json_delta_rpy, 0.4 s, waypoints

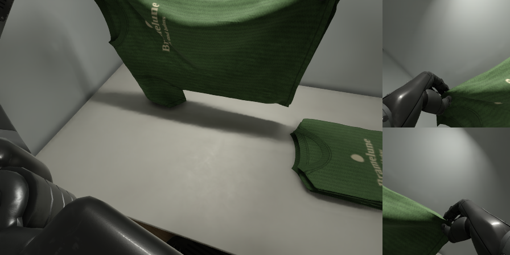R 650 12 423, 49 9 -87, 85 17 50, 3, tips 16 42 122, 20 60 126, 4 59 124, -13 56 122, -28 56 109. L 539 562 423, 48 9 -87, -85 -17 -49, 3, tips 17 -42 122, 21 -61 126, 4 -59 125, -13 -55 122, -27 -56 109. Base. Head 29 49. Camera 88 40 557, 54 31 -78, 48 -88 -3

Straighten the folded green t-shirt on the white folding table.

{"right": {"position": {"x": 12.1, "y": 3.8, "z": 53.7}, "rotation": {"roll": 1.1, "pitch": -5.0, "yaw": -0.1}, "grip": 0.00, "thumb": {"thumb_x": 1.9, "thumb_y": 17.5, "thumb_z": -7.9}, "index": {"index_x": -0.4, "index_y": -14.7, "index_z": -5.5}, "middle": {"middle_x": 0.3, "middle_y": -5.0, "middle_z": -2.2}, "ring": {"ring_x": -0.1, "ring_y": -0.2, "ring_z": -0.8}}, "left": {"position": {"x": 13.1, "y": 3.8, "z": 53.5}, "rotation": {"roll": 0.9, "pitch": -4.9, "yaw": -0.1}, "grip": 0.00, "thumb": {"thumb_x": 0.6, "thumb_y": -17.5, "thumb_z": -8.0}, "index": {"index_x": -0.9, "index_y": 14.2, "index_z": -5.5}, "middle": {"middle_x": 0.4, "middle_y": 6.8, "middle_z": -2.9}, "ring": {"ring_x": 0.0, "ring_y": 0.5, "ring_z": -0.1}, "little": {"little_x": 0.1, "little_y": -0.9, "little_z": 0.0}}, "base": {"forward": -0.3, "left": 0.0, "turn_left": 0.0}}
